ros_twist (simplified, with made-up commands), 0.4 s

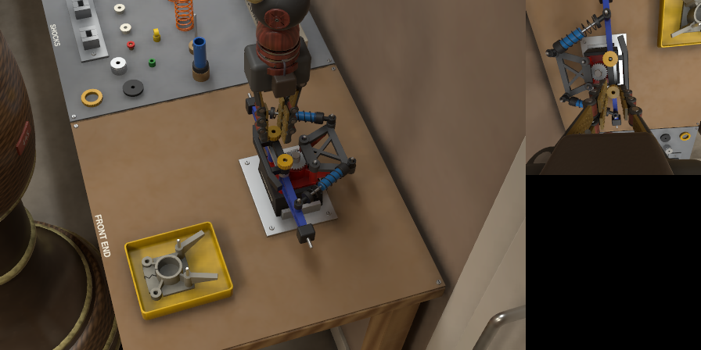R 652 8 149, 0 -1 -100, -91 -41 0, 22. Camera 738 -822 1191, -7 57 -82, 99 15 2

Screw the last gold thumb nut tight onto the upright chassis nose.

twist: {linear: {x: -0.001, y: 0.000, z: 0.000}, angular: {x: 0.01, y: -0.01, z: -2.09}}
gripper: {position: 0.012}
